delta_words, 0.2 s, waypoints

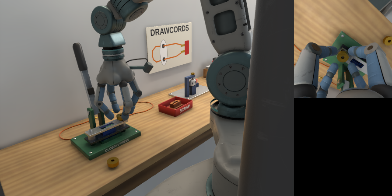R -99 265 605, 0 100 0, -86 0 -51, 43, tips 0 -31 157, 30 0 157, 0 31 157, -30 0 157. Camera 1197, -2 35 94, 100 7 0

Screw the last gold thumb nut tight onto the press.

R right 5 up 15 near 5 cw 1 open 5t500498500i504500500m500503500r497500500
